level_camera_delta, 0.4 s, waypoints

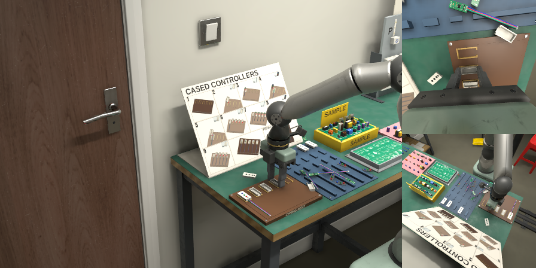R 216 832 1324, 0 100 1, 56 0 -83, 38. Camera 857, -1 45 89, 100 2 0

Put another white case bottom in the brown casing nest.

R500500500500500500515
